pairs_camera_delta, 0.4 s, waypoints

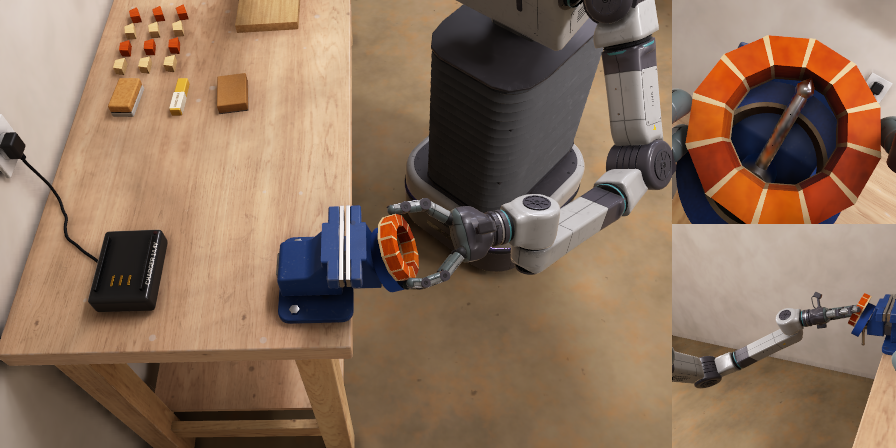R -8 -551 1162, 52 72 -46, -84 52 -13, 126, tips 0 -75 146, 12 74 147, -12 74 147. L 113 37 1031, -96 19 -19, -22 -96 16, 107, tips 0 63 145, 12 -60 147, -12 -61 147. Camera 978, -8 -56 -82

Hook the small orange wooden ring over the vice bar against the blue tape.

R: position x=+0 y=+0 z=+0 rotation rx=+0.0 ry=+0.0 rz=+0.0 | L: position x=-1 y=-1 z=+0 grip=+18 thumb thumb_x=+0 thumb_y=+9 thumb_z=+0 index index_x=+0 index_y=-10 index_z=+0 middle middle_x=+0 middle_y=-9 middle_z=+0
